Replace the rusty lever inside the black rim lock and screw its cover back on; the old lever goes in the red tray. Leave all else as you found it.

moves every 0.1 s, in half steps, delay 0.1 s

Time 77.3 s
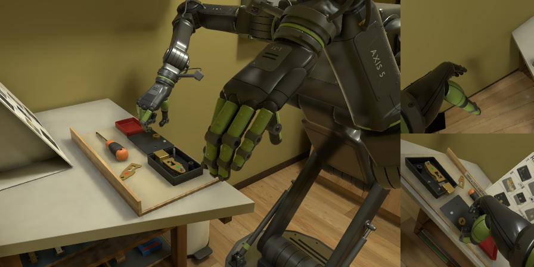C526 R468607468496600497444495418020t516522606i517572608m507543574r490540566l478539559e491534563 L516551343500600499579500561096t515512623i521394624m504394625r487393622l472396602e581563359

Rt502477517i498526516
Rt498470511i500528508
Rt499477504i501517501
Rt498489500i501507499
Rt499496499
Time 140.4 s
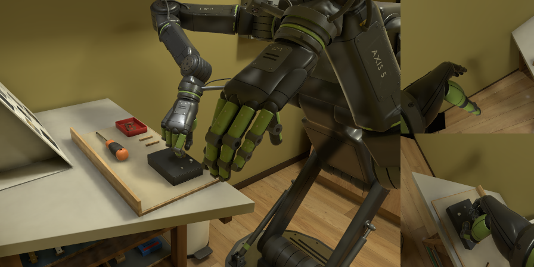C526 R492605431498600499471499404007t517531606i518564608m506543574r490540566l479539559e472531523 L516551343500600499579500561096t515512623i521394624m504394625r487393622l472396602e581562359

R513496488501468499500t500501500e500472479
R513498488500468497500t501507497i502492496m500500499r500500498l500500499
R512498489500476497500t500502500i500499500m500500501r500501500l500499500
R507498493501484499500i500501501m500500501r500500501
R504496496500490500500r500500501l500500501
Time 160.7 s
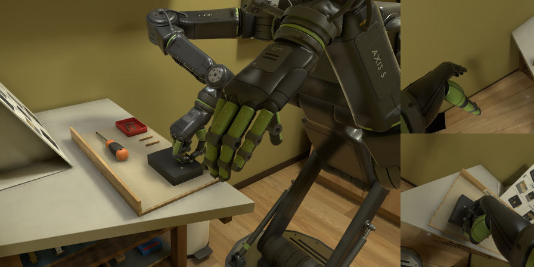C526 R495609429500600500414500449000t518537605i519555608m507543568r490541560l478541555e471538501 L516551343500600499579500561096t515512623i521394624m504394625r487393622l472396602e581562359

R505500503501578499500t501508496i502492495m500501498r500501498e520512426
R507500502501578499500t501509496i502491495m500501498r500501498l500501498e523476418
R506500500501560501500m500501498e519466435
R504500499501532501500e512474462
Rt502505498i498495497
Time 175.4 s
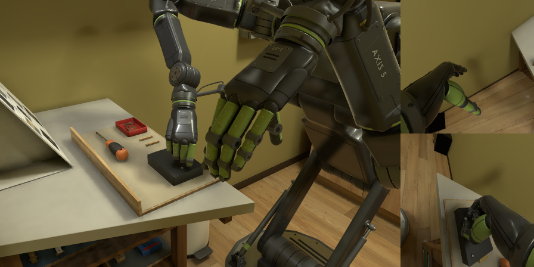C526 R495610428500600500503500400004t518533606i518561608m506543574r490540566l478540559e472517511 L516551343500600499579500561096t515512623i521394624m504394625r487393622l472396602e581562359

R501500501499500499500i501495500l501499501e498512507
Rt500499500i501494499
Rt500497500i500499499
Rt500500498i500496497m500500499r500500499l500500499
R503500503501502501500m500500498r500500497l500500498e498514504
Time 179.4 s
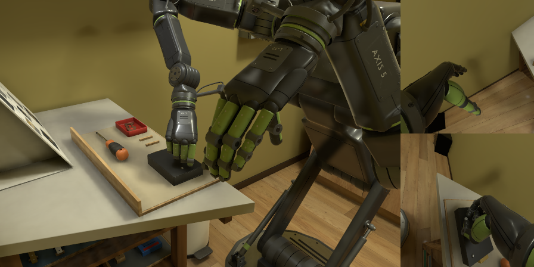C526 R495610428500600499503499400000t518536606i519556609m506543573r490540564l479539558e472518512 L516551343500600499579500561096t515512623i521394624m504394625r487393622l472396602e581562359

Rt500500499i500497498e498506504
Rt500502498i500495497m500500498r500500498l500500499
Rm501500497r500500497l500500497
R501500501500502500500i501495498
R503500503500504500500t500503499m500500497r500500497l500500498e498512504
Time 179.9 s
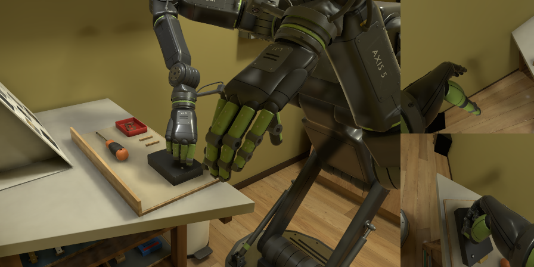C526 R495610428500600500503500400000t518537605i519555608m506543572r490540565l479539558e472518512 L516551343500600499579500561096t515512623i521394624m504394625r487393622l472396602e581562359

Ri501495498m500500497l500501498e498516507
R501500504500508500500t501504498i501494497m500500497r500500497e496526517
R503502506503534500500t501505498i501493497m500500497r500501498l500501498e495554518
R501502507503562500500t501506497i501492496r500501498l500501498
R500500508500574500500m500501498r499501498
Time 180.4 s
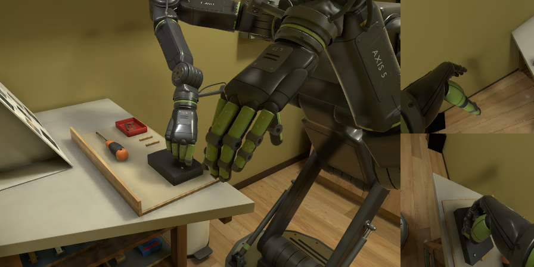C526 R495610428500600500490500401000t517537605i519555608m507543568r490541561l478540555e471525516 L516551343500600500579500561096t515512623i521394624m504394625r487393622l472396602e581562359

R501502507500578500500t501507497m500501498r499501498l500500498
R503502506500580500500i502491495m500501498r500501498l500500498
R504502507500578500500t501508496i502490494m500501498r500501498e502518434
R504502504501578501500
R504500504503578500500
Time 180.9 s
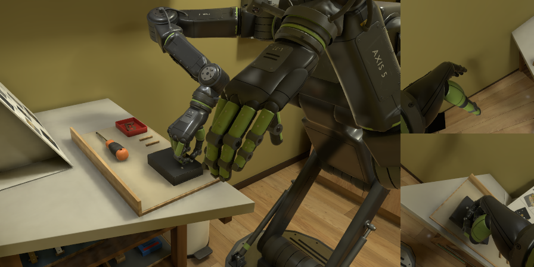C526 R495610429501600499427500432000t518537606i519555608m507545565r490542558l478541552e471536507 L516551343500600499579500561096t515512623i521394624m504394625r487393622l472396602e581562359

R504500504501578499500
R504500504503578500500
R505500503503576500500e520498426
R504500502500570500500i502491495m500500499r500501499l500501499e521468428
R504500502500546500500e514466453
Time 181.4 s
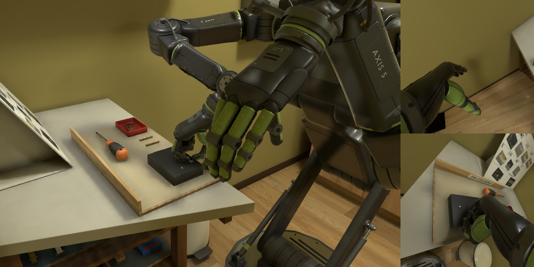C526 R496610430501600500400501499000t518536606i519554608m507545564r490542557l478541552e474541488 L516551343500600499579500561096t515512623i521394624m504394625r487393622l472396602e581562359

R503500500500518500500t501507497i501493496e507478478
Rt500502499i499497498r500499500l500499500
R500500500500492500500t500499500i499501500m500500501r500499501l500499501
R500500500500458500500t500496501i499503500
R497500500499424501500t500495501i499505500
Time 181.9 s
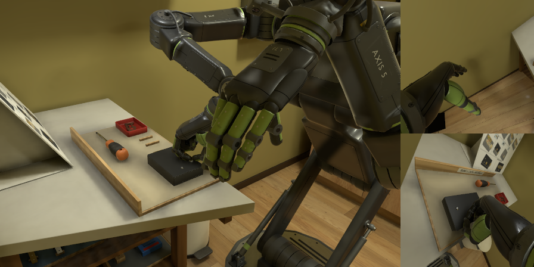C526 R496610430500600500402500517000t518536606i519554608m507545563r490542557l478541551e476535482 L516551343500600500579500561096t515512623i521394624m504394625r487393622l472396602e581562359

R497498500499408501500t500497500
R497498500499406501500t500501499
R497498500497406500500
R499498499499406499500t500501500i500502501
R500498497499406499500e492498590
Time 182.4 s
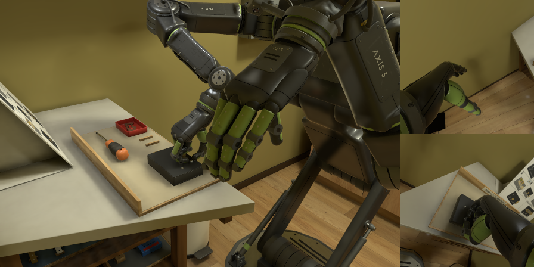C526 R495610429500600500420500441003t518534606i518559607m507545564r490542557l478541552e472528499 L516551343500600500579500561096t515512623i521394624m504394625r487393622l472396602e581562359

R500498497497406500500e497502581
R500498497497406500500
R502498496497412500500
R502498496497446500500
hold
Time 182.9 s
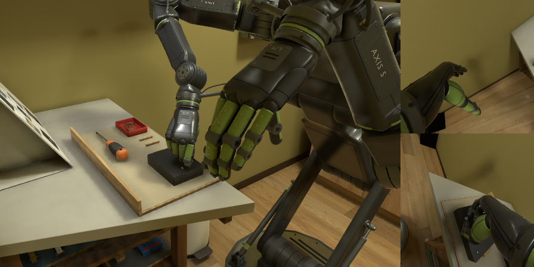C526 R495610429500600500495500400004t518534606i518560608m507545564r490542557l478541552e472520513 L516551343500600499579500561096t515512623i521394624m504394625r487393622l472396602e581562359

R500498500
hold
Rt500504501i500495500m500498510r500498509l501498508
R501498501500498500500
Rt500504500i501494499l501499506
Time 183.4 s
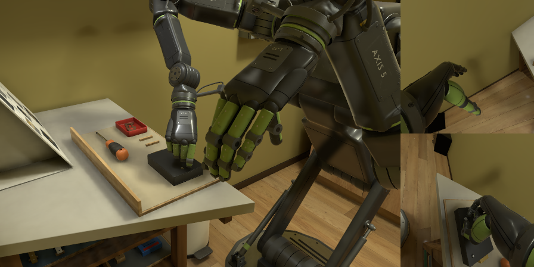C526 R495610428500600500502500400003t518534606i518560608m507544566r490541559l478540553e472518512 L516551343500600499579500561096t515512623i521394624m504394625r487393622l472396602e581562359

Ri501495500e498512504
R501498501500504500500t500500498i500497498
Rt501502498m500501498r500500498l500500498
R504500504500508500500t501503498i501496497m500500497r500500497e496526514
R503500506501534501500i501495498m500500497r500500497l501500497e493558528
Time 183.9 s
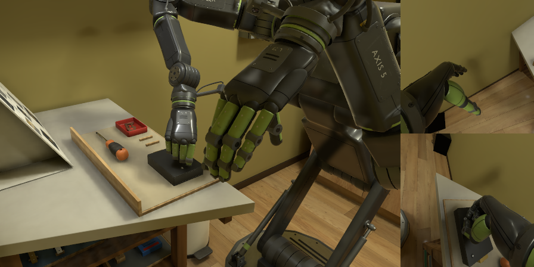C526 R495610428501600500502500400000t517537606i519555608m507543573r490540566l479539559e472519513 L516551343500600500579500561096t515512623i521394624m504394625r487393622l472396602e581562359

R501500507501562501500t500504498i501494497m500500497r500500497
R501500507500576500500m500500497r500500497l501501498
R501500507500578500500t501505498i502493497m500500497l500501498
R503500506500578500500i502492496m500500497r500501498l500501498
R504500504500578500500t501506497r500501498l500501498e501518435
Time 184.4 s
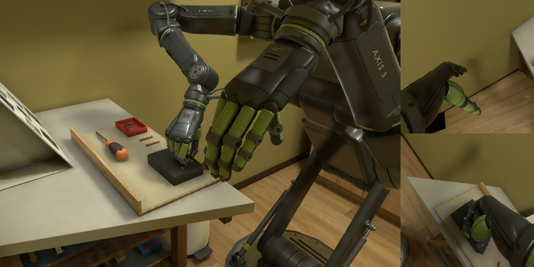C526 R495610429500600500450500413000t518537606i519555608m507543568r490540561l479540555e471534514 L516551343500600499579500561096t515512623i521394624m504394625r487393622l472396602e581562359

R504502504501576501500t501507496i501491495m500501498r500501498l500501498
R504502504501578501500t501508496m500501498r500501498
R505500503501578499500i500490494m500501498r500501498l500501498
R505500503501578499500e518522427
R505500503503578500500t502509495m500500498r499501498e520496423
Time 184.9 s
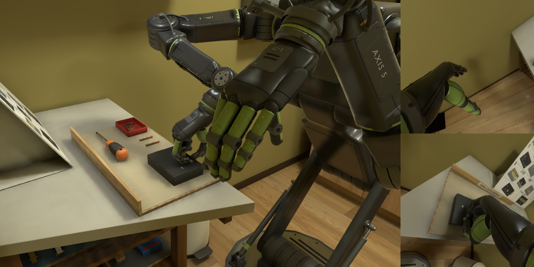C526 R495610429501600499405500469000t517537606i520555608m507545565r490542558l478541552e472540496 L516551343500600499579500561096t515512623i521394624m504394625r487393622l472396602e581562359

R505500503501572501500e521470425
R504500502501546501500e516466448
R501500501500518500500t501507496i501494496
R500500500500502500500t500502499i500498499e502488493
R500500500500492500500t500499500i500501500m500500501
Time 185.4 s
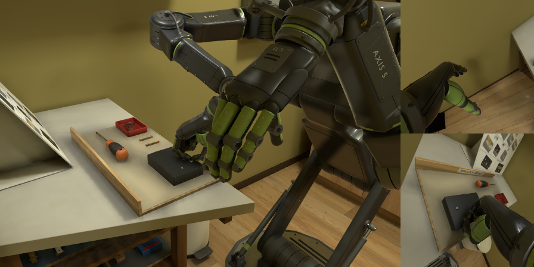C526 R496610430500600500402500518000t517537606i519554608m507545563r490542556l478542551e476536482 L516551343500600500579500561096t515512623i521394624m504394625r487393622l472396602e581562359

R499500501500458500500t500497500i499503500
R497500500500424500500t500495502i499504500
R497498500499410501500t500496500
R497498500497408500500t500499500i499503501
R497498500499406499500
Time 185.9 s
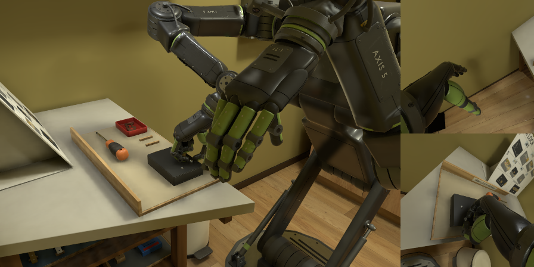C526 R495610429500600500404500471004t517532607i518558607m507545564r490542556l478542551e474530490 L516551343500600500579500561096t515512623i521394624m504394625r487393622l472396602e581562359

R499498499500406500500
R501498499499406501500i500501500e491498592
R500498497497406500500t500501500i500501500e495504585
R500500497499406499500
R502498496497414500500i500502501r500500501e509434495
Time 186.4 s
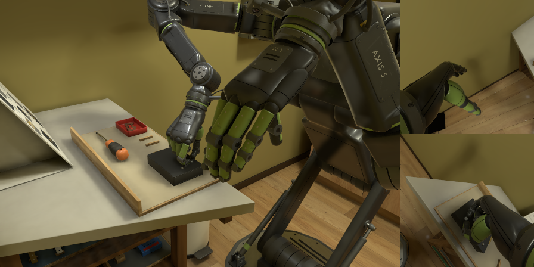C526 R495610429500600501463500407004t517533606i518559607m507545564r490542556l478542551e471526512 L516551343500600500579500561096t515512623i521394624m504394625r487393622l472396602e581562359

R502496496497446500500m500500501l500500501
R500496497i499502501
Rm500499504r500498503l500499501
Rt500505500i500495500m499499510r500498509l501497508
Re498508504
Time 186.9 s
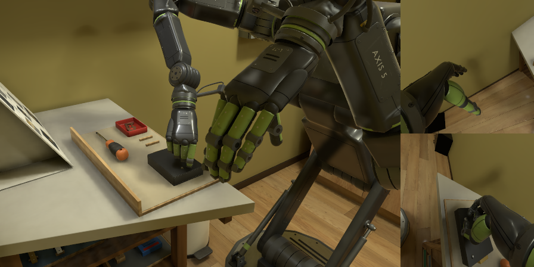C526 R495610428500600500503500400004t517534606i518561608m507544565r490542558l478542552e473516511 L516551343500600500579500561096t515512623i521394624m504394625r487393622l472396602e581562359

Rt500503500i501494499
Rt500497500i501494499
Rt500498499i500498498
Rt501501498i501496497m500500498r500500498l500500498
Rm500500497r500500497
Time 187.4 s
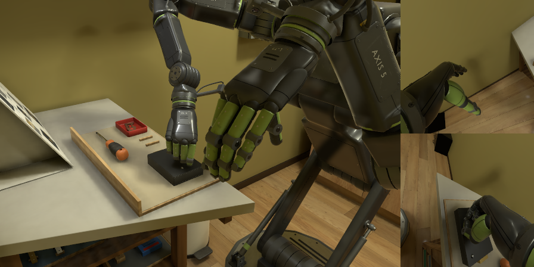C526 R495610428500600500503500400000t517536606i519555608m506543574r490540566l479539560e472517511 L516551343500600499579500561096t515512623i521394624m504394625r487393622l472396602e581562359

Rt501503499i501496499m500500497l501500497
Rt500503499m500500497r500500497
Rt500504499i500495498m500500497r500500497l501501498e497510508
R501500504500502500500t501505498i501494497m500500497l500501498
R501500504500504500500t501506497i501493496m500500497r500501498l500501498
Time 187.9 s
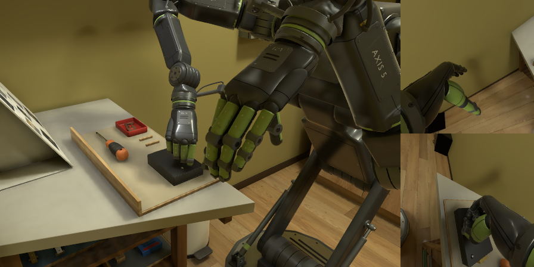C526 R495610428500600500503500400000t518536606i519555608m506544570r490540562l479539556e472518512 L516551343500600500579500561096t515512623i521394624m504394625r487393622l472396602e581562359

R501500504500508500500t501506497r500501498l500501498e496526514
R503502506500534500500t501507497i502492496m500501498r500501498l500501498e493556528
R500502508500562500500t501508496i502491495m500501498r500501498l500501498
R500502508500576500500m500501498r500501498l500501498
R501502507501578499500
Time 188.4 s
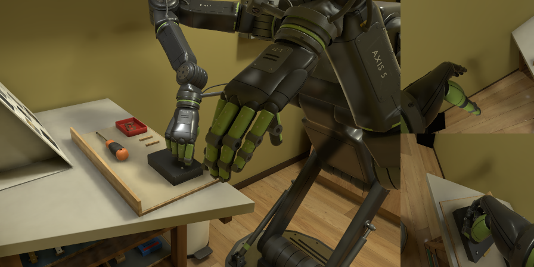C526 R495610428500600500478500403000t518537606i520555608m506544566r490542559l478541553e471528516 L516551343500600500579500561096t515512623i521394624m504394625r487393622l472396602e581562359

R501502507501578499500i501490494m500500498r500501498
R501502507501578501500e501518435
R504502507501580501500
R505502506501578501500
R504502504501578499500
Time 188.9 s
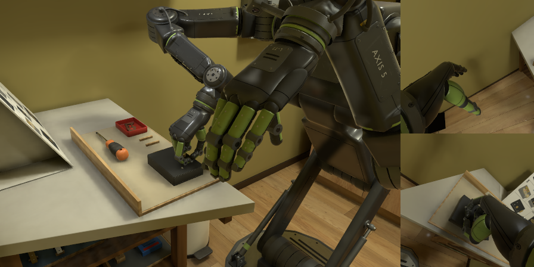C526 R495610429500600499418500443000t518537606i523555608m506545563r490543557l478542552e471537503 L516551343500600499579500561096t515512623i521394624m504394625r487393622l472396602e581562359

R504502504501578499500
R504502504503578500500e520508429
R505500503501572501500t503509495l500500499e520478429
R504500502501546501500e516472448
R501500501500518500500t502507496i498491495e507478478
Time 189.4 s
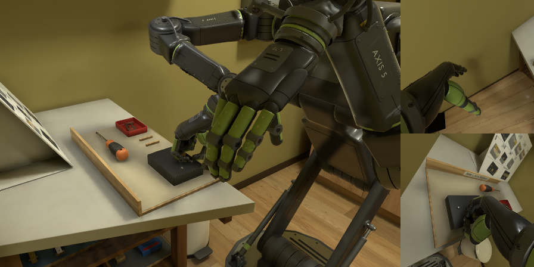C526 R496610430500600500401500510000t517536606i523555608m506545563r490543557l478542551e475539485 L516551343500600499579500561096t515512623i521394624m504394625r487393622l472396602e581562359

R501500501t501503499i499497499l500500501
R501500501500492500500t500499500i501501500e500482497
R501500501500460500500t500497500i501504500e492470515
R497500500500424500500t499496500i501504500
R496498501499408501500t500498500
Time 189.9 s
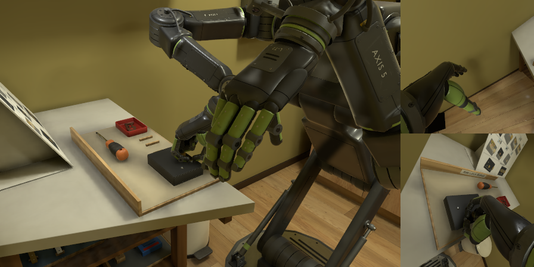C526 R496610430500600500400500505000t517535606i523556607m506545563r490543556l478542552e476533483 L516551343500600500579500561096t515512623i521394624m504394625r487393622l472396602e581562359

R497496500497406500500i500504501m500499503r500499502l501499502
R499498499497408500500i498503501m500499504r500498503
R499498499499408501500l501499502
R499498499499406501500m500500503r500500502l500500502e492502590
R499498499499406499500i499501500r500500502l500500502e495512590
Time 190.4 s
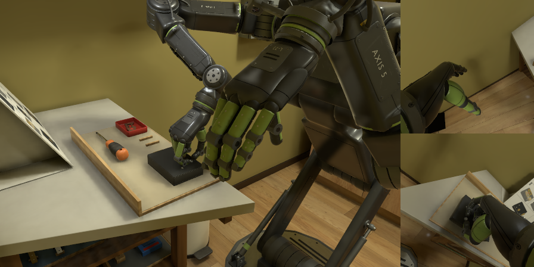C526 R495610429500600500432500427004t517533606i522560608m506544567r490541559l478541554e472525503 L516551343500600500579500561096t515512623i521394624m504394625r487393622l472396602e581562359

R499498499499406499500i499501500
R502498496497412500500
R500496494497446500500i499501501
R499496496497482500500
Ri499500500m500500502r500500502l500500501
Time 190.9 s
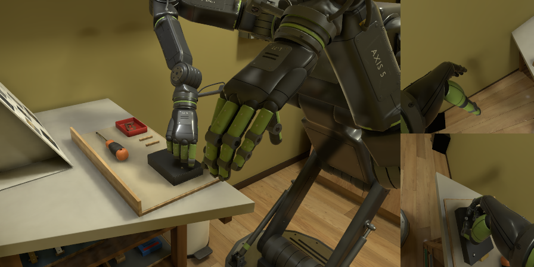C526 R495610429500600500502500400004t517533606i520561608m506544569r490541561l478541556e472519512 L516551343500600499579500561096t515512623i521394624m504394625r487393622l472396602e581562359

Ri499499500m500500504r500499503l500500502
Rm500500504
Ri499500500m500500503r500500502
R503498500t500504500i499495500m500500502r500500502l501499502
R503498500500502500500r500500502
